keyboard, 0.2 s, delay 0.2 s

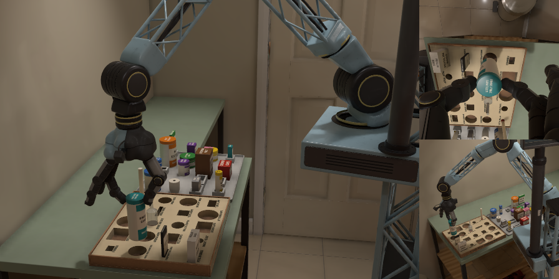R -182 541 1091, 1 100 1, -99 1 17, 39, tips 0 -32 175, 30 100 174, 0 30 178, -30 100 174. Camera 717, 0 34 94, 100 1 0

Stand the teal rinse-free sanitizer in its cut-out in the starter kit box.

> f4 x14
